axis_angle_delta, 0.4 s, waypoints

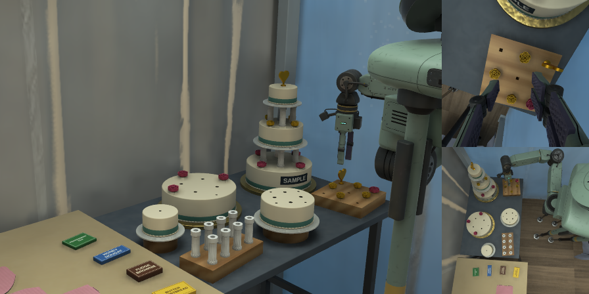R 630 -193 160, 0 0 -100, 57 -82 0, 48. Base. Camera -648 1083 727, 81 -51 -30, -53 -85 2

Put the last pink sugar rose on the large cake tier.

position: -5.3 -9.2 -3.6; rotation: -0.39 0.92 0.02 0.3
